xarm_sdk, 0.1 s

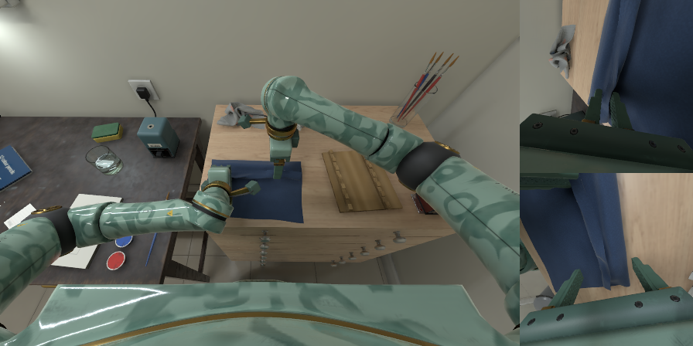R 462 -47 889, -1 0 -100, 100 0 -1, 85. L 437 95 851, 77 -1 -64, -64 0 -77, 16. Base. Head 0 58. Camera 143 0 1338, 53 0 -85, 0 -100 0
right.set_servo_cartesian([462.4, -47.4, 889.3, -179.7, 0.1, 89.8])
right.set_gripper_position(653)
left.set_servo_cartesian([436.6, 95.2, 850.9, -129.5, -0.1, -90.5])
left.set_gripper_position(126)
base.move(0.0, 0.0, 0.0)
head.move(0.0, 58.0)

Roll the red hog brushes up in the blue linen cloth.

left.set_servo_cartesian([433.1, 95.2, 853.5, -130.6, -0.1, -90.5])
left.set_gripper_position(180)
base.move(0.0, -0.2, 0.0)
